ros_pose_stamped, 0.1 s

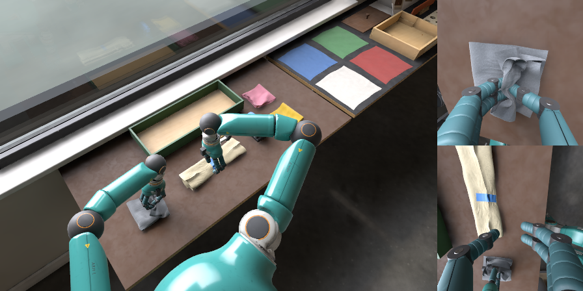R 433 -328 161, 0 1 -100, -100 0 0, 36, tips 0 -27 146, 12 26 147, -12 26 147. L 505 -75 35, 1 26 -96, -11 -96 -26, 0, tips 0 6 143, 12 -8 145, -12 -9 146. Base. Camera -88 33 1119, 48 -36 -80, -62 -78 -2
right_pose: {position: {x: 0.4329, y: -0.3277, z: 0.1611}, orientation: {x: -0.709, y: 0.705, z: 0.002, w: 0.002}}
right_gripper: {position: 0.0356}
right_thumb: {thumb_x: 0.0000, thumb_y: -0.0265, thumb_z: 0.1459}
right_index: {index_x: 0.0115, index_y: 0.0261, index_z: 0.1468}
right_middle: {middle_x: -0.0115, middle_y: 0.0262, middle_z: 0.1468}
left_pose: {position: {x: 0.5048, y: -0.0749, z: 0.0350}, orientation: {x: -0.990, y: 0.054, z: 0.000, w: 0.134}}
left_gripper: {position: 0.0000}
left_thumb: {thumb_x: 0.0000, thumb_y: 0.0062, thumb_z: 0.1430}
left_index: {index_x: 0.0115, index_y: -0.0077, index_z: 0.1452}
left_middle: {middle_x: -0.0115, middle_y: -0.0093, middle_z: 0.1456}
base: {forward: 0.0000, left: 0.0000, turn_left: 0.000}

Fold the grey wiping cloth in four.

right_pose: {position: {x: 0.4330, y: -0.3276, z: 0.1612}, orientation: {x: -0.709, y: 0.705, z: 0.002, w: 0.002}}
right_gripper: {position: 0.0357}
right_thumb: {thumb_x: 0.0000, thumb_y: -0.0266, thumb_z: 0.1459}
right_index: {index_x: 0.0115, index_y: 0.0262, index_z: 0.1468}
left_pose: {position: {x: 0.5046, y: -0.0764, z: 0.0339}, orientation: {x: -0.989, y: 0.054, z: -0.002, w: 0.137}}
left_thumb: {thumb_x: 0.0000, thumb_y: -0.0027, thumb_z: 0.1387}
left_index: {index_x: 0.0115, index_y: 0.0002, index_z: 0.1419}
left_middle: {middle_x: -0.0115, middle_y: -0.0007, middle_z: 0.1421}
